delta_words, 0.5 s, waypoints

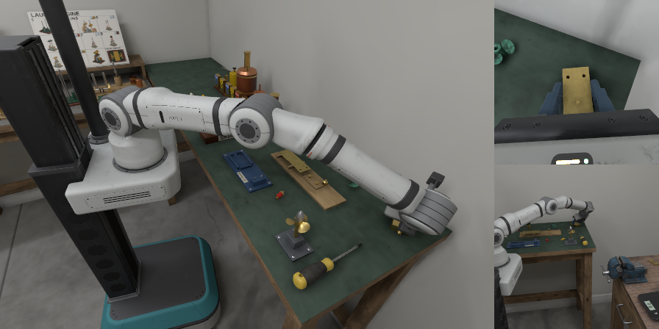R 434 519 456, 38 73 57, 84 0 -55, 44. Camera 1426, 2 61 79, 100 -3 0

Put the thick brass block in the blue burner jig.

R left 11 up 45 away 7 tipnear 5 ccw 5 tipright 1 close 10
